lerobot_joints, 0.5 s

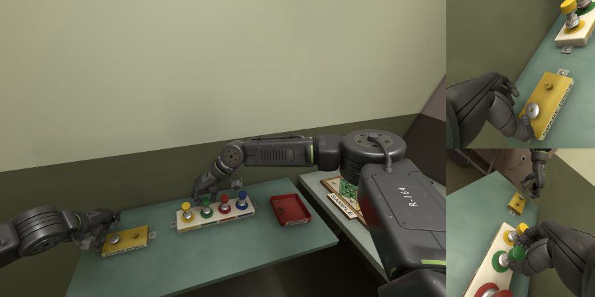R joints 95 38 -108 95 113 -44 -35, 519 -72 849, 0 -3 -100, 18 98 -3, 21, tips 14 23 104, 21 56 105, 5 56 105, -8 35 48, -18 34 43. L joints 85 65 -101 116 56 -46 42, 504 217 818, 0 0 -100, -92 40 0, 23, tips 13 -14 90, 14 -64 92, 5 -37 62, -8 -34 55, -18 -33 50. Torso joints 628. Base. Camera 138 -24 1317, 80 -22 -56, -27 -96 0
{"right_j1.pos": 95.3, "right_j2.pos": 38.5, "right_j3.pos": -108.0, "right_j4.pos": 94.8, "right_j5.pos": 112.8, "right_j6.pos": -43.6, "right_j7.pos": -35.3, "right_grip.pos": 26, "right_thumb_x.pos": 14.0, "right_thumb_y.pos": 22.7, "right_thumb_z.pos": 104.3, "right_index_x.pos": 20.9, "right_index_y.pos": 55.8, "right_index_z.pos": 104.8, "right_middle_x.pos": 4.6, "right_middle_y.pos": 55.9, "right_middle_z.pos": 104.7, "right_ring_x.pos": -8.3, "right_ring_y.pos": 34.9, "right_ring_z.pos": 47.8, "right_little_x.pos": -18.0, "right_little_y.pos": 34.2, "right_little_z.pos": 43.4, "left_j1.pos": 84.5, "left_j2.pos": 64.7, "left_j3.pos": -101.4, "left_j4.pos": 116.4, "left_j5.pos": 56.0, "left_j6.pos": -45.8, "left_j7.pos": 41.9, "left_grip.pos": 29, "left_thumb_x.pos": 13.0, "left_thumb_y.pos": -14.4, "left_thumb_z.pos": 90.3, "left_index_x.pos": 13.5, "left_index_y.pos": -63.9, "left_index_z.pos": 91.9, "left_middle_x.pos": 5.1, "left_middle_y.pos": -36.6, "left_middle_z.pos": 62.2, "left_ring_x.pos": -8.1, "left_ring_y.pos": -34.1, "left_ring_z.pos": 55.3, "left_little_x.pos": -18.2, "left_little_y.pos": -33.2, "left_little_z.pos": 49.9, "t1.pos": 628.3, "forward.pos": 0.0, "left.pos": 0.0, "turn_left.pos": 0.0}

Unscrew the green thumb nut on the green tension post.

{"right_j1.pos": 88.9, "right_j2.pos": 30.6, "right_j3.pos": -99.3, "right_j4.pos": 76.8, "right_j5.pos": 128.2, "right_j6.pos": -69.2, "right_j7.pos": -78.2, "right_grip.pos": 7, "right_thumb_x.pos": 11.0, "right_thumb_y.pos": 34.8, "right_thumb_z.pos": 100.3, "right_index_x.pos": 19.4, "right_index_y.pos": 48.7, "right_index_z.pos": 102.9, "right_middle_x.pos": 5.6, "right_middle_y.pos": 50.1, "right_middle_z.pos": 102.8, "right_ring_x.pos": -8.2, "right_ring_y.pos": 35.9, "right_ring_z.pos": 46.8, "right_little_x.pos": -18.0, "right_little_y.pos": 35.2, "right_little_z.pos": 42.4, "left_j1.pos": 84.6, "left_j2.pos": 64.8, "left_j3.pos": -101.4, "left_j4.pos": 116.5, "left_j5.pos": 56.0, "left_j6.pos": -45.8, "left_j7.pos": 41.9, "left_grip.pos": 30, "left_thumb_x.pos": 12.9, "left_thumb_y.pos": -13.8, "left_thumb_z.pos": 90.8, "left_index_x.pos": 13.5, "left_index_y.pos": -63.9, "left_index_z.pos": 91.9, "left_middle_x.pos": 5.1, "left_middle_y.pos": -36.7, "left_middle_z.pos": 61.7, "left_ring_x.pos": -8.1, "left_ring_y.pos": -34.1, "left_ring_z.pos": 55.4, "left_little_x.pos": -18.1, "left_little_y.pos": -33.2, "left_little_z.pos": 49.9, "t1.pos": 628.3, "forward.pos": 0.1, "left.pos": 0.0, "turn_left.pos": 0.0}
